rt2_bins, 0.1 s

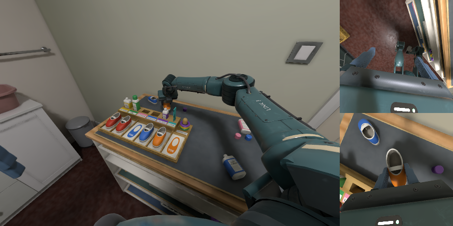R 703 -291 78, 50 -11 -86, -21 -98 0, 42. L 330 237 252, 0 0 -100, 0 -100 0, 110. Base. Camera 109 -37 461, 73 -35 -58, -43 -90 0

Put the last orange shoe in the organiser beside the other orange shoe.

0 127 129 139 128 128 126 173 128 128 128 128 128 128 0 128 128 128
